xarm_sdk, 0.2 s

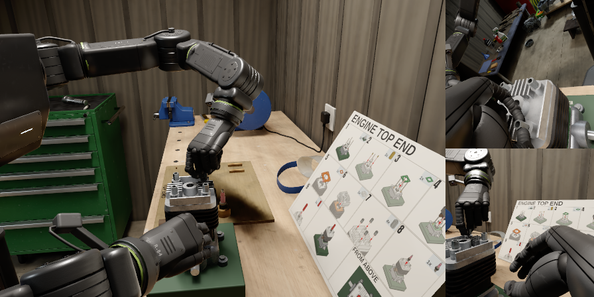R 481 -99 175, -18 76 -63, 79 49 36, 11, tips 13 27 105, 18 51 105, 3 51 105, -10 52 102, -23 53 92. L 480 75 188, 0 0 -100, 54 84 0, 2, tips 15 -27 90, 17 -47 93, 5 -38 53, -9 -36 47, -18 -35 43. Base. Camera 625 -479 462, -18 92 -35, 98 18 -4
right.set_servo_cartesian([481.4, -98.8, 175.0, 149.8, -43.7, 143.5])
right.set_gripper_position(114)
right.move_thumb(12.7, 27.4, 104.5)
right.move_index(17.6, 50.9, 105.4)
right.move_middle(3.4, 50.8, 105.2)
right.move_ring(-10.4, 51.5, 102.4)
right.move_little(-23.2, 53.1, 91.6)
left.set_servo_cartesian([480.0, 74.9, 187.9, -179.9, -0.2, 147.4])
left.set_gripper_position(26)
left.move_thumb(14.5, -27.3, 90.3)
left.move_index(16.7, -47.0, 92.9)
left.move_middle(5.4, -37.8, 52.9)
left.move_ring(-8.7, -36.1, 46.7)
left.move_little(-18.2, -34.7, 42.8)
base.move(0.0, 0.0, 0.0)

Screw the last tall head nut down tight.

right.set_servo_cartesian([481.7, -98.9, 174.8, 149.9, -43.6, 143.4])
right.move_index(17.6, 51.5, 105.8)
right.move_middle(3.4, 50.9, 105.2)
right.move_ring(-10.5, 51.4, 102.4)
right.move_little(-23.1, 53.6, 91.7)
left.set_servo_cartesian([480.8, 76.1, 187.3, -180.3, 0.1, 168.9])
left.set_gripper_position(51)
left.move_thumb(15.5, -25.3, 90.3)
left.move_index(17.7, -49.0, 92.9)
left.move_middle(5.4, -37.8, 52.8)
left.move_ring(-9.0, -35.5, 47.0)
left.move_little(-17.9, -34.7, 42.9)
base.move(0.1, -0.1, 0.0)
